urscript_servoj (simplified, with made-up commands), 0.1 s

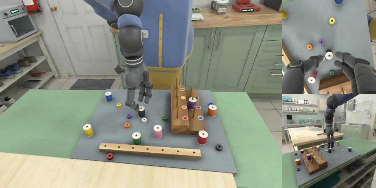R joints 131 10 -121 114 -52 30 24, 623 75 86, -3 1 -100, -98 21 3, 33, tips 0 -28 176, 15 27 178, -15 27 178. Torso joints 483. Camera 1080 272 509, -73 -30 -61, -32 94 -9
servoj([2.2916, 0.1739, -2.1138, 1.9897, -0.9140, 0.5203, 0.4246])
rq_move(201)
set_thumb([0.000, -0.028, 0.176])
set_index([0.015, 0.027, 0.178])
set_middle([-0.015, 0.027, 0.178])
set_torso([0.483])

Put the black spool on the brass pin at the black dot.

servoj([2.2717, 0.1705, -2.1197, 1.9916, -0.9107, 0.4974, 0.4263])
